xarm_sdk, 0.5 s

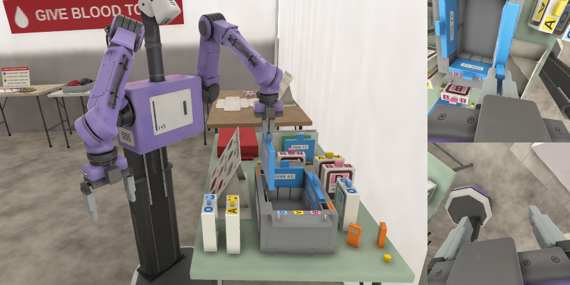R 375 -406 323, 0 0 -100, 0 -100 0, 94. L 465 158 366, 0 1 -100, -74 -68 -1, 12. Base. Camera 1016 -671 724, -66 66 -36, 72 69 -5
right.set_servo_cartesian([374.5, -406.4, 323.0, -180.0, 0.0, 0.0])
right.set_gripper_position(850)
left.set_servo_cartesian([464.7, 157.6, 366.4, -179.7, 0.5, -47.5])
left.set_gripper_position(105)
base.move(0.0, 0.0, 0.0)

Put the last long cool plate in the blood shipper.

right.set_servo_cartesian([374.0, -405.6, 323.4, -180.0, -0.1, 0.0])
left.set_servo_cartesian([467.3, 146.1, 343.6, -179.8, 0.0, -50.3])
left.set_gripper_position(0)
